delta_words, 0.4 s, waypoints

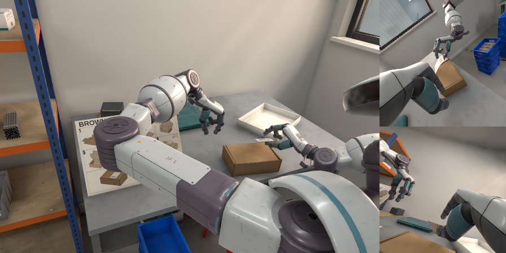R 389 630 1012, -63 53 58, -18 -81 55, 10, tips 21 36 153, 23 79 154, 9 55 93. L 129 600 999, 1 100 0, -98 1 -22, 9, tips 22 -37 154, 23 -79 155, 9 -54 93. Base. Camera 800, 3 51 86, 100 -6 0

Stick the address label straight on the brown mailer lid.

R left 33 down 3 near 4 ccw 1t500500500i500499500m500500500 L right 0 tipaway 0 close 1t500500500i500500500m500500500 B500500500
